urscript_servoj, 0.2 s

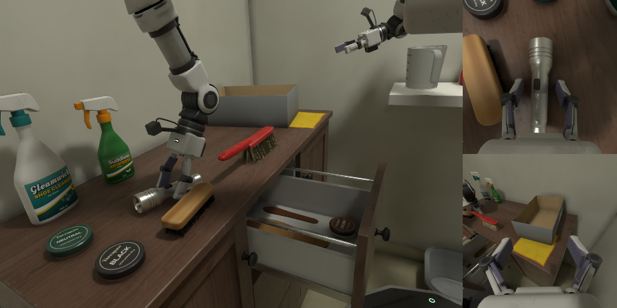R joints 110 2 86 94 -69 26, 638 -60 1059, 23 93 -29, 97 -25 -4, 96. L joints 111 70 112 -126 -57 0, 224 624 842, -27 47 -84, 87 50 0, 60. Torso joints 792. Camera -370 594 1153, 91 -18 -38, -24 -97 -10
servoj([1.9114, 0.0370, 1.5092, 1.6390, -1.2076, 0.4551]) # right
rq_move(0) # right
servoj([1.9297, 1.2197, 1.9505, -2.2008, -0.9909, -0.0078]) # left
rq_move(96) # left
set_torso([0.792])

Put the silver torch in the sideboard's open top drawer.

servoj([1.9277, 1.2189, 1.9476, -2.1989, -0.9879, -0.0100]) # left
rq_move(202) # left
